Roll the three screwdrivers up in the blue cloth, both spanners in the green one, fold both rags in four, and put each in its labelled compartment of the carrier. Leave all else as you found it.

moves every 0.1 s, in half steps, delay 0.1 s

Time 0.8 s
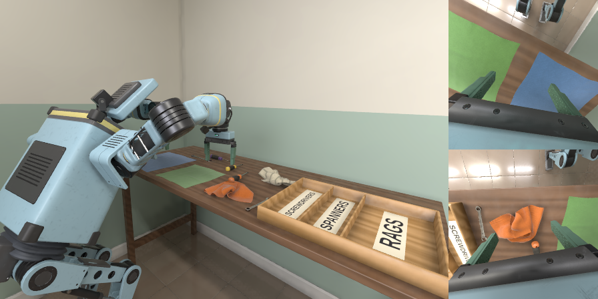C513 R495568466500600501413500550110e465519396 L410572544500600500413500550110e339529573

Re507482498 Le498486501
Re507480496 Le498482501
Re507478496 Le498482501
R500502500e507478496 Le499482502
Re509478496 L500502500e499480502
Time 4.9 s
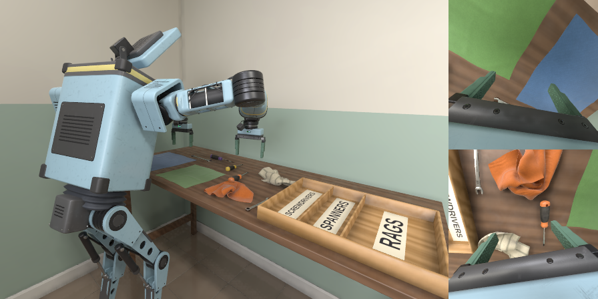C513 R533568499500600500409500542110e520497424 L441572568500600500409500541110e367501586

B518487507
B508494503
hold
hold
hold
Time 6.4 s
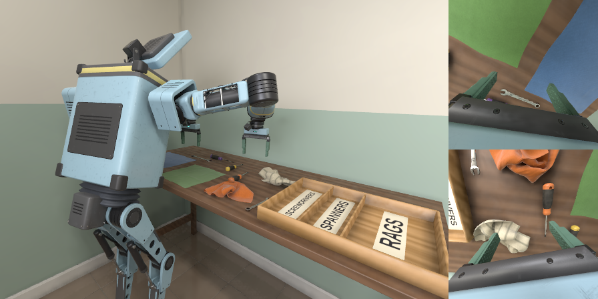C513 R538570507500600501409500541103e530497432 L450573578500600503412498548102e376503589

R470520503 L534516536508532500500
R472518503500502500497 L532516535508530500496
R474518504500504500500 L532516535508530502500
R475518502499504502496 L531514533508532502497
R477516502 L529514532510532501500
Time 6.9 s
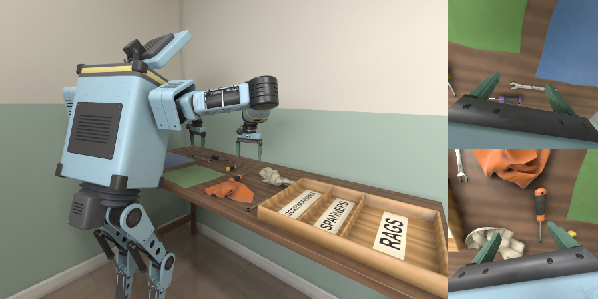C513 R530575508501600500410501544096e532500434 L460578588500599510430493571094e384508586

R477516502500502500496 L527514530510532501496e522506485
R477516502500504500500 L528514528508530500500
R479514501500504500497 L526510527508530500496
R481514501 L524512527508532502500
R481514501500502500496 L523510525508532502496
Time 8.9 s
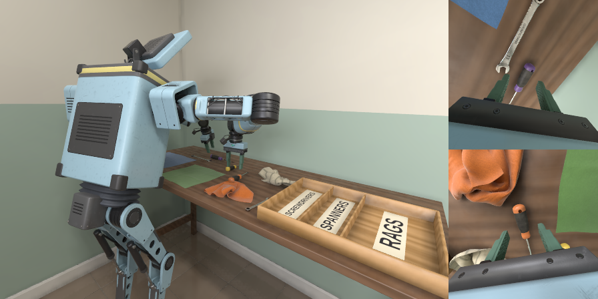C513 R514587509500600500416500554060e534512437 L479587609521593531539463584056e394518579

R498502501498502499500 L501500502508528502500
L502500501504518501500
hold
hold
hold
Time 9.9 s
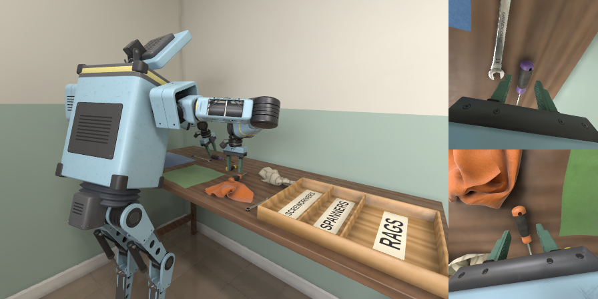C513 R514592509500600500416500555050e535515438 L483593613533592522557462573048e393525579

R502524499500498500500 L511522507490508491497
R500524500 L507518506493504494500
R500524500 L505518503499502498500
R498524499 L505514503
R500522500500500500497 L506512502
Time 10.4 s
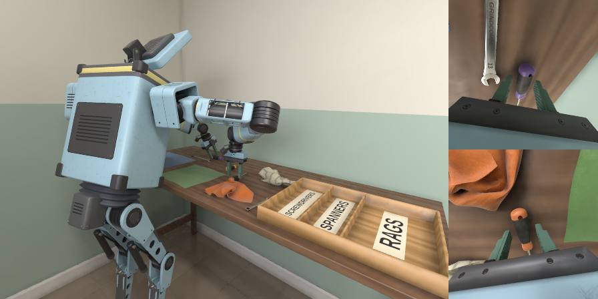C513 R515599509500600500416500554050e535519439 L485599614538591515559463572045e396532575

R500516500 L505508503
R500512500 L501506502
L500504500
R500502500
hold
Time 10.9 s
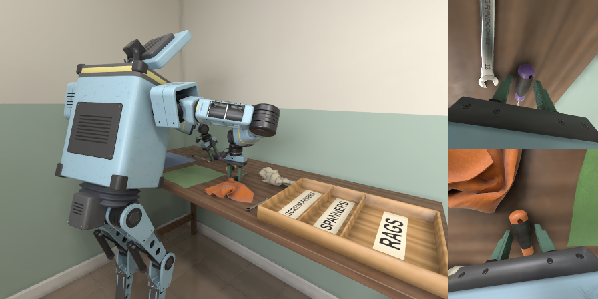C513 R515602509500600500416500553047e535522439 L486600615539591515559463572045e398534572

hold
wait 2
R500500500500500500492 L501504502500500500492
hold
R500500500500500500492
R500500500500500500492 L502502501500498500492
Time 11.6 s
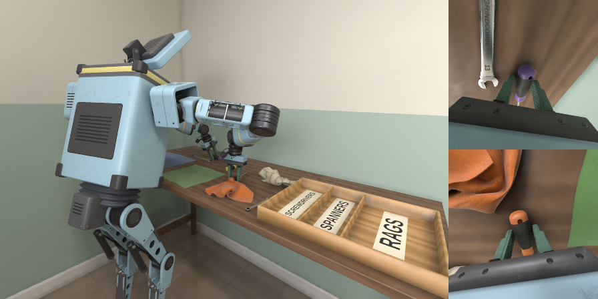C513 R515603509500600500416500554039e535522439 L486601615538591515559463572037e399534571

hold
R502500501500500500492 L502504499500500500492
hold
hold
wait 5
R499478502 L497484497
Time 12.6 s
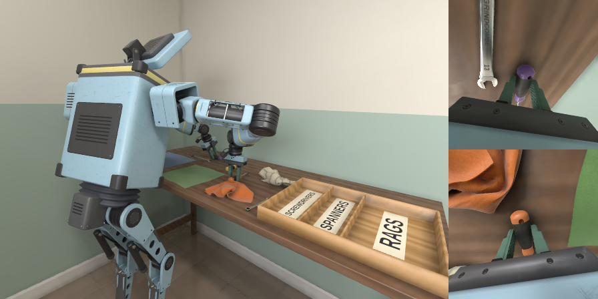C513 R515603509500600500416500554033e535522439 L486601615538591515558463573031e400534570

R499458504 L493464494
R497450503 L486454496e461458546
R495454503 L481458493e463460540
R495462505 L481464493e465468532
R492468508500498500500 L481468495e466472528
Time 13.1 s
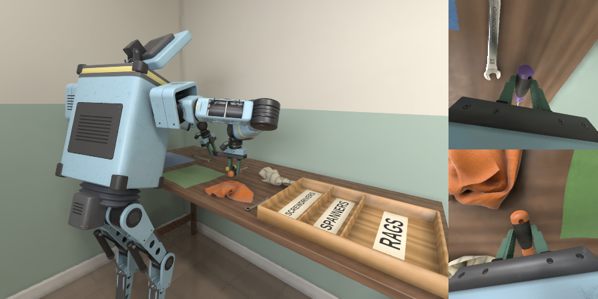C513 R514593509500600500416500554033e535517439 L484593614538591516558463573031e392527579

R485474511500488500500 L472476497498500501500e466476528
R478478515500478500500 L460478502495502505500
R463480523500474500500 L446478509492502506500
R451482531500474500500 L434482514492502506500
R439482536500474500500 L425482520493502504500
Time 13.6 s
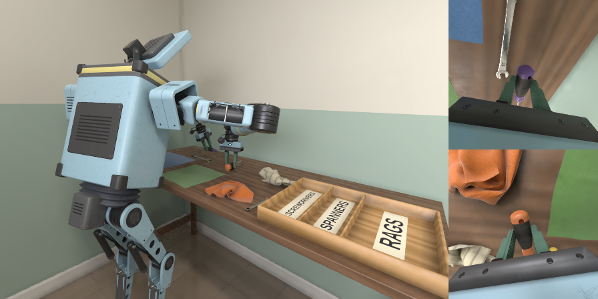C513 R508586513500600499409500541033e535523441 L474586614535593512560467573031e381520587

R429482541500472500500 L415484523492500506500e427478533
R420484545502472501500e489582596 L408484528492500506500e426478528
R415486548502474501500e490550609 L405484531494502507500e423484525
R413488549500474500500e489526621 L405488531494502507500e423490519
R410488551500472500500e486508626 L405490531492502506500e426490516
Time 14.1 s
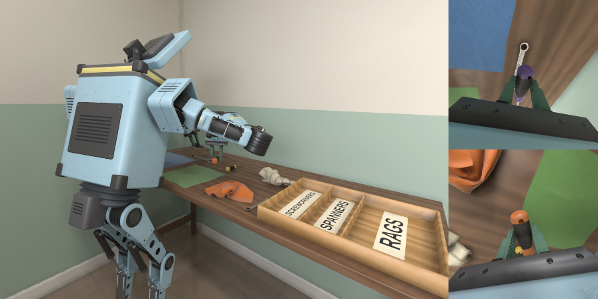C513 R489581524500600500401500517033e533546464 L451581620531595506562475574031e361515596

R410490551502472501500e480492623 L410490528492502506500
R413492549501474502500e475480618 L415494525494500507500
R418494547499474502500e474468609 L426494522494500507500
R422496546499474502500e469458602 L435496518492502506500
R426498545502474501500e464464592 L446496517495502505500
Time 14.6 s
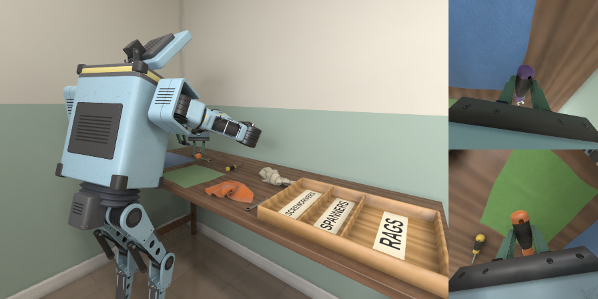C513 R465579538500600499400500491033e527543498 L427579628525597500564484575031e343513599

R427502543502476501500e455472583 L449502512495500503500
R424504544501478502500e448474579 L452502510497500503500
R419506549501478502500 L451502512497500503500
R416510551500478500500 L452504510495500503500
R416508551500478500500 L454502511495500503500
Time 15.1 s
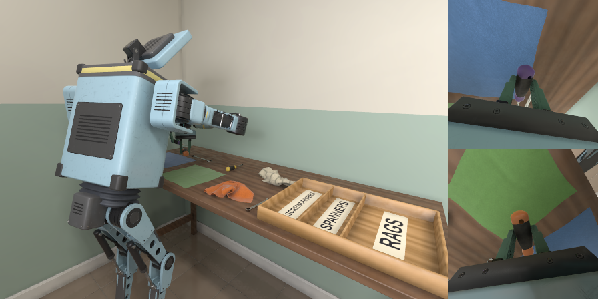C513 R444580551500600500405500469033e514536521 L413579631521598496565489575031e333513598

R418510551502478501500 L454504509497500503500
R421512550502476501500 L457504507497500503500
R422514546501476502500 L461504508497500503500
R426514545501478502500 L463504509497500503500
R433516542502478501500 L467504506495498503500
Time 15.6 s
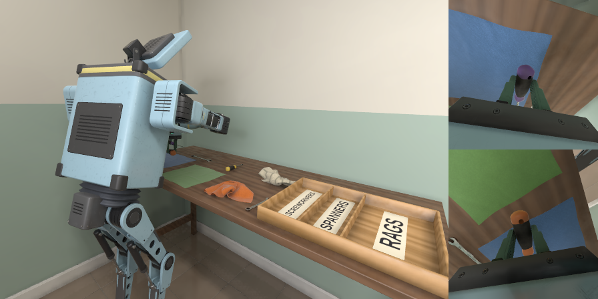C513 R421583564500600499414500449033e492537537 L401580634519598492566493575031e326514597

R438516540502478501500e435494526 L472504505495500503500
R446516533502478501500e443494520 L476504506497500503500
R455516530502478501500e453498515 L481502503497500503500
R467518522502478501500e464502509 L487500503497500503500
R477518517501478502500e474502506 L491500502497500503500
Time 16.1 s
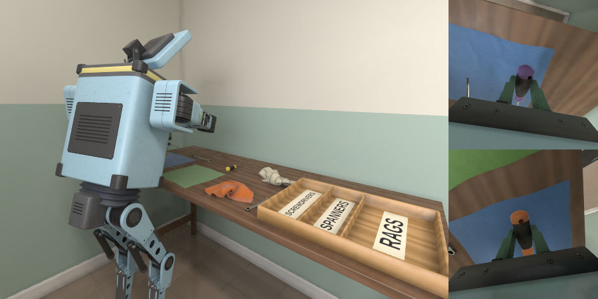C513 R405588574500600500427500432033e475537543 L393581635516598489565498576031e323515597

R487522511500486500500
R490526506500496500500
R493530504
R495532503
R495534503e491526494
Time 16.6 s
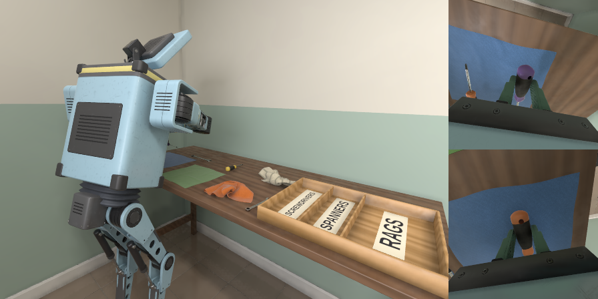C513 R401594577500600500435500424033e470539544 L392581636514598488565500576031e323515597

R495530503e491526494
R498522501
R499514502
R500508500
R500502500
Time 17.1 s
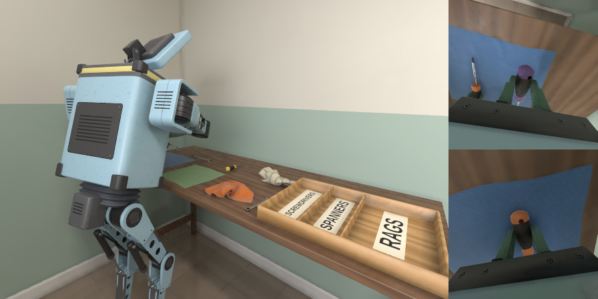C513 R400602578500600500434500424033e468544542 L392581636514598488565500576031e323515597

hold
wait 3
R500500500500500500512
hold
hold
hold
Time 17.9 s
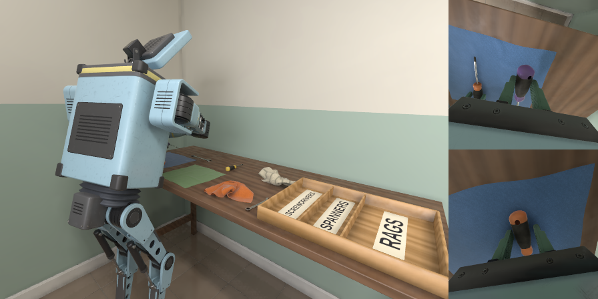C513 R400602578500600500434500424045e468544542 L392581636514598488565500576031e323515597

R500494500
R500482500
R502468501
R502458499
R502454499
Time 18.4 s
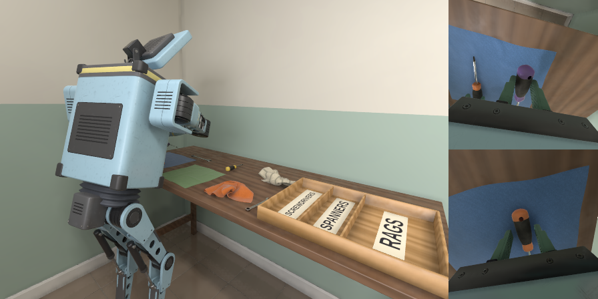C513 R400598578500600500435500424045e469542543 L392581636514598488565500576031e323515597

R502456499
R507464498500506500500
R514474495500518500500
R524480494500526500500 L500500500
R539482492500528500500
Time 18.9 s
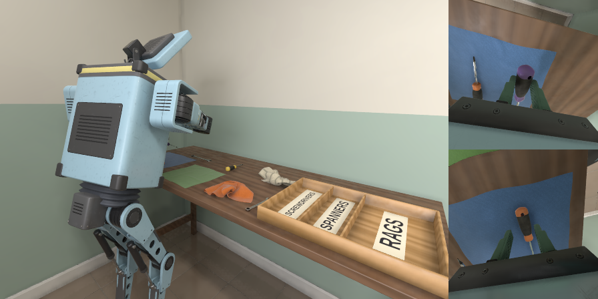C513 R402588577500600500430500429045e471538544 L392581636514598488565500576031e323515597

R554484489500528500503
R565486488498530499500e560494483
R574486486498530499500
R583486484500528500500
R589488482500528500500
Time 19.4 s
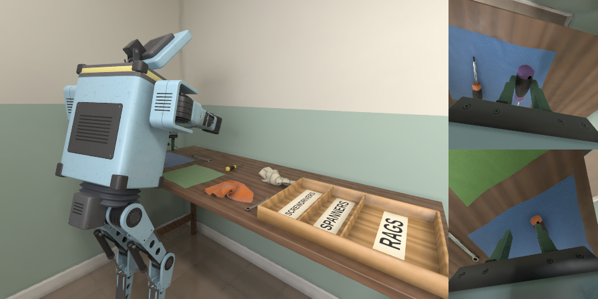C513 R417583575500600500413500451048e485537540 L392581636514598488565500576031e323515597

R593488483498528499500
R596490482498528499500
R596492482498528499500
R596494482498528499500
R594494481501528498500e565490443
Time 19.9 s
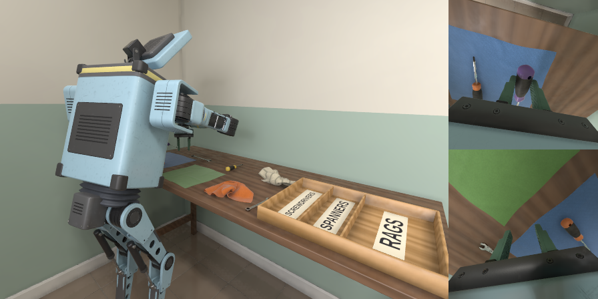C513 R443580570500600500403499476048e506538527 L392581636514598488565500576031e323515597

R589496482501528498503e558488443
R583498482500528500500e552490445
R579502483498528499500
R579504483498528499500
R579510481500528500500
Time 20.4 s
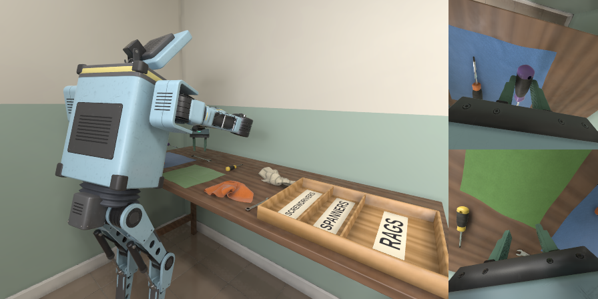C513 R467579565500600500400500502051e522536512 L392582636514598488566500576031e323515597

R584518479500530500500
R586522479501530498500
R586526479501528498500
R584526479500528500500
R580526480500528500500
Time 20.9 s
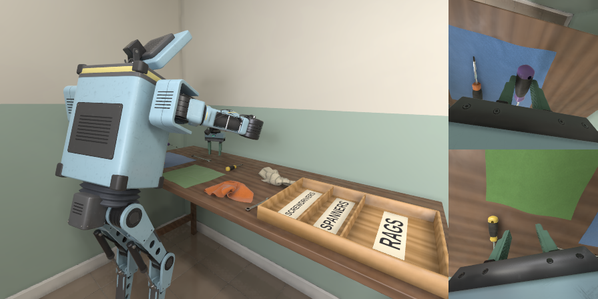C513 R490584559500600500404500530051e531536494 L392581636514598488565500576031e323515597

R571526481498528499500
R558524484498530499500e509494465
R544518489501530498500e507492473
R531514492501528498500
R518510494500522500500
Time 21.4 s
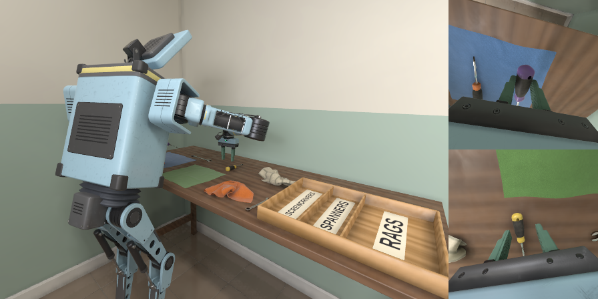C513 R508590555500600500416500555051e535535482 L392581636514598488565500576031e323514597

hold
hold
hold
hold
hold
R503518503500500500497
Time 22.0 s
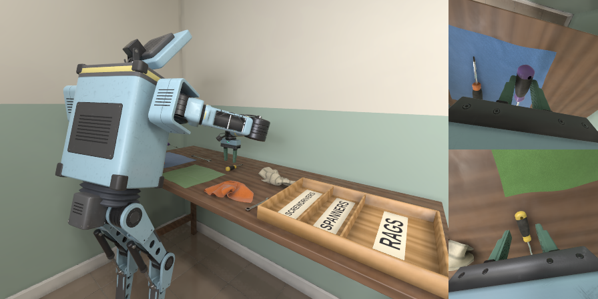C513 R510591554500600500422500563051e535535481 L392581636514598488565500576031e323515597

R505538505500500500495
R505542505
R505536505500498500500
R505528503
R503524503500498500496
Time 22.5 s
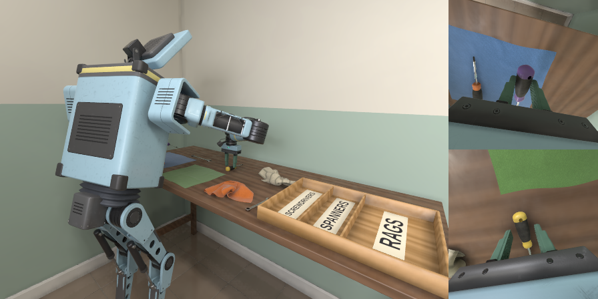C513 R511600555500600500422500562046e534538482 L392581636514598488565500576031e323515597

R501516502
R499510502
hold
hold
R500500500500500500492
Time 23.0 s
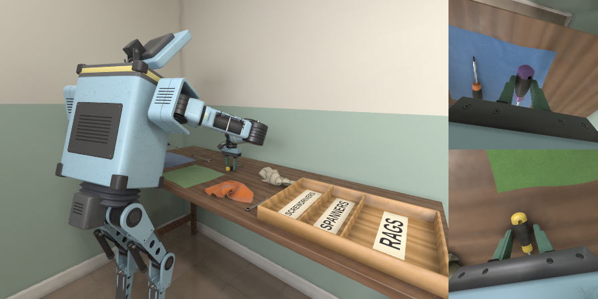C513 R512603556500600500421500562042e533540483 L392581636514598488565500576031e323515597

hold
R500500500500500500492
hold
R500500500500500500492
hold
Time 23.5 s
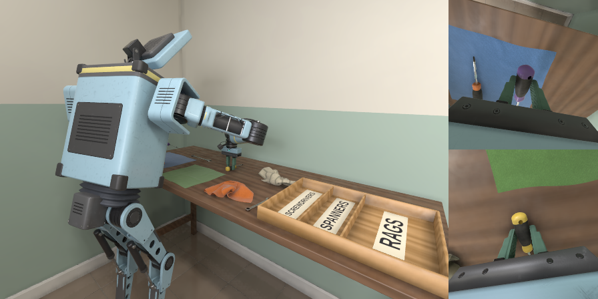C513 R512603556500600500421500562028e533540483 L392581636514598488565500576031e323515597

hold
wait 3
R500480500
R500460500
R498452501
R493458502
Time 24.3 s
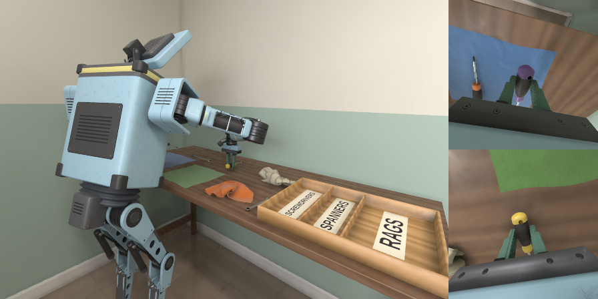C513 R512598556500600500421500562028e534538482 L392581636514598488565500576031e323515597

R494462500
R491466502500498500500
R482470504500486500500
R469474508500474500500
R451476512500468500500e494490530
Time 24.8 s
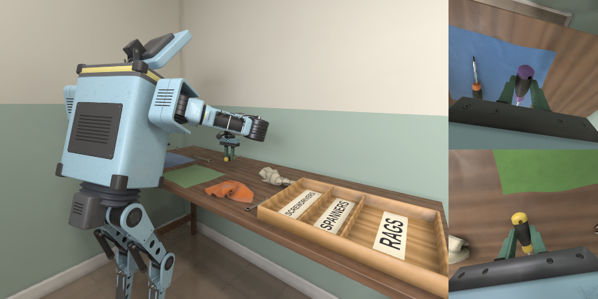C513 R508588556500600500417500556028e534535484 L392581636514598488565500576031e323515597

R436476516500468500500
R421476519500468500500
R410480520500468500500
R403480524500468500500
R398482527499468502500
